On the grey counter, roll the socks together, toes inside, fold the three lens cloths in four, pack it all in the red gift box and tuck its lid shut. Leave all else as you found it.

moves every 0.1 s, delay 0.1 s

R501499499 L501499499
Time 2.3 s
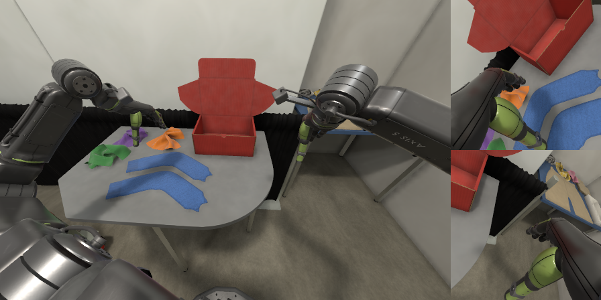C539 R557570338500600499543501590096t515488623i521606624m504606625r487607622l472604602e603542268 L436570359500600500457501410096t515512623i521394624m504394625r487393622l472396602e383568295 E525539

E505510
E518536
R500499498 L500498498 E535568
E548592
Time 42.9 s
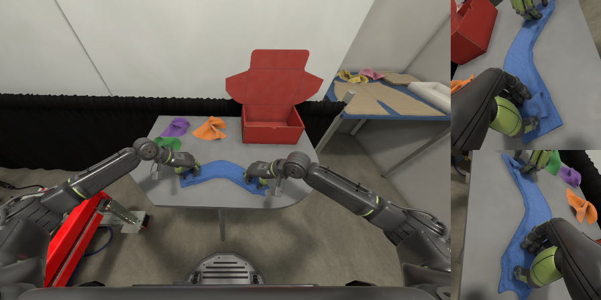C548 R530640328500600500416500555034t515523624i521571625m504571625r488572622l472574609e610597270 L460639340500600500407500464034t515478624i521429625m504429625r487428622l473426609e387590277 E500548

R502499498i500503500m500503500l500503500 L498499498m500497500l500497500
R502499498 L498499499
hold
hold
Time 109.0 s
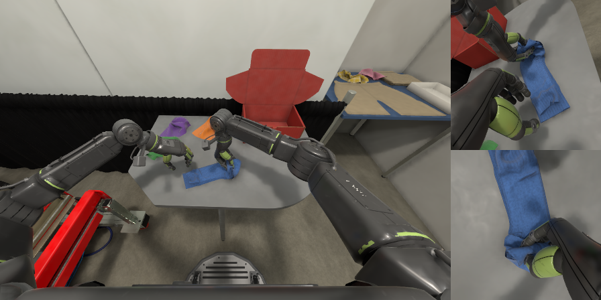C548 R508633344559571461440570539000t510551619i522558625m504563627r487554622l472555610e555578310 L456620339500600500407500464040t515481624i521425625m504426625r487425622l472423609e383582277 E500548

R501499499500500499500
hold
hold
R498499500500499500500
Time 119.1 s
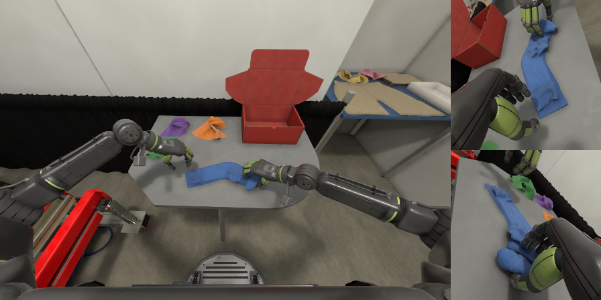C548 R527637332472594518421467552051t515511625i521576625m504577625r487577622l472580609e618586267 L456620339500600500407500464040t515481624i521425625m504426625r487425622l472423609e383582277 E500548

R495474502494500491500t500506500
R493477503494500490500t500506500i500499500m500499500r500499500l500499500
R492486504493500489500i500497500m500498500r500493500l500492500
R490494505493500489500t501510498i500493499m500495499r500492500
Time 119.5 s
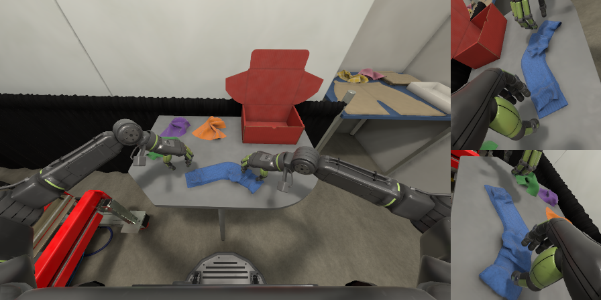C548 R525627333486599510418483554045t515516625i521576625m504576625r487577622l472579609e616583274 L456620339500600500407500464040t515481624i521425625m504426625r487425622l472423609e383582277 E500548

R487499507492500488500t500505499i500497499m500498499r500498500l500499500
R485500509492500487500t501513498i500494499m500496499l500502500
R481499510492500487500t500500501i500500501m500500501
R478499512492500487500t500506499i500497500m500498500r501500500l500499500
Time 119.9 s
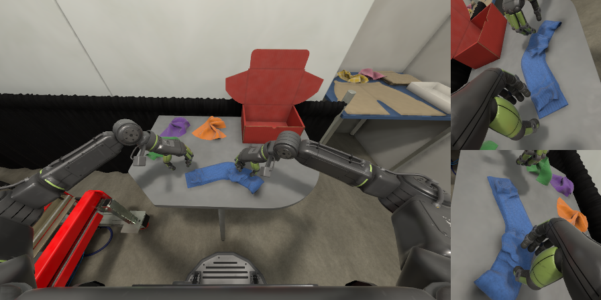C548 R520627336504600497416505555031t516525623i521570624m504572624r487573622l472575609e606583287 L456620339500600500407500464040t515481624i521425625m504426625r487425622l472423609e383582277 E500548

R475501513491500486500t499495501i500502501m500500501r500499500
R475501514491500486500t499497501m500499500
R479500511493500488500
R485500507496500492500
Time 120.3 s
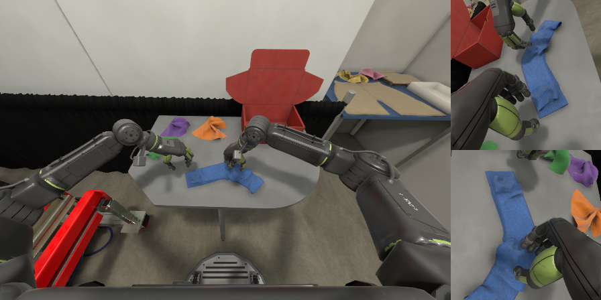C548 R511628342524596484420529552034t515523624i521571626m504572625r487572622l472574609e588580301 L456620339500600500407500464040t515481624i521425625m504426625r487425622l472423609e383582277 E500548

R493500503498500496500
hold
hold
R501499499
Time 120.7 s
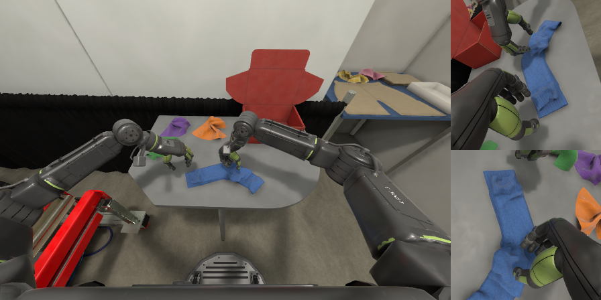C548 R508628343529594481422535551034t515522625i521571626m504571625r487572622l472574609e580578306 L456620339500600500407500464040t515481624i521425625m504426625r487425622l472423609e383582277 E500548

R500499499
R497501497501499501500
R494502496502497503500
R492505494503496504500e502503498
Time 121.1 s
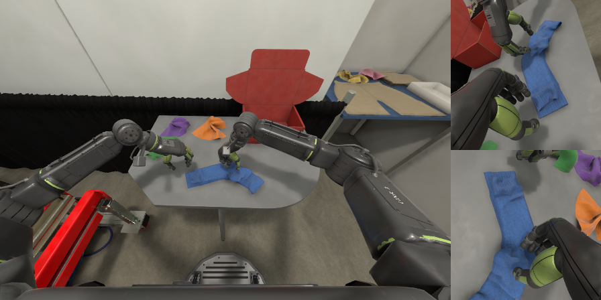C548 R507629343528594482420533550034t515522625i521571626m504571625r487572622l472574609e580579305 L456620339500600500407500464040t515481624i521425625m504426625r487425622l472423609e383582277 E500548

R492507494503497505500
R495508495502498503500
R498509497
R500511498
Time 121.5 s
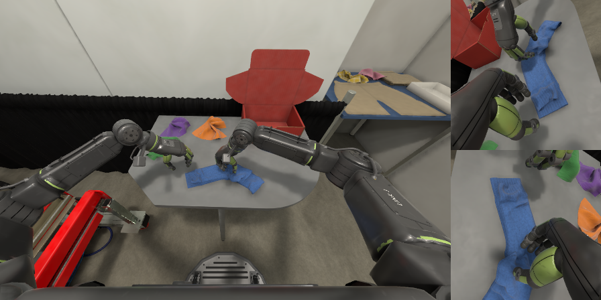C548 R504632341524596486417528548034t515522625i521571626m504571625r487572622l472574609e580581304 L456620339500600500407500464040t515481624i521425625m504426625r487425622l472423609e383582277 E500548

R502513498
R502511498
R503507499
R502503499
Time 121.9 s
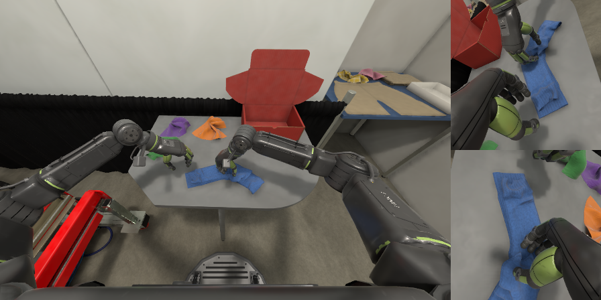C548 R504637341524596486417528548034t515522625i521571626m504571625r487572622l472574609e580583303 L456620339500600500407500464040t515481624i521425625m504426625r487425622l472423609e383582277 E500548

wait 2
R501499499
Rt500502500i500498500r500495500l501495500
Rt501507499i500496499m500498500r500493500l501493500
Rt500504500i500496500m500496500r500496500l500496500
